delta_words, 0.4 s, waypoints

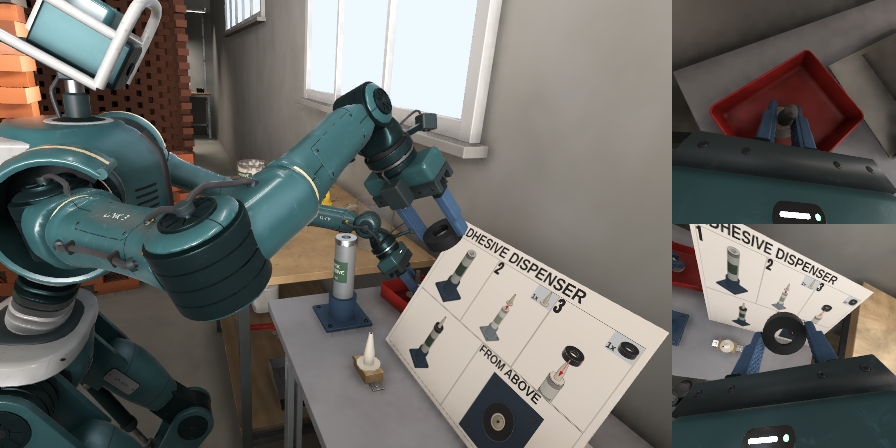R 164 215 604, 61 79 10, 64 -42 -64, 56. L 231 507 966, 65 72 -24, -35 1 -94, 19. Base. Camera 543, 2 33 94, 100 -5 0

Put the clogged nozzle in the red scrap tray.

R right 0 close 11 L down 4 tipaway 0 close 9 B500500500
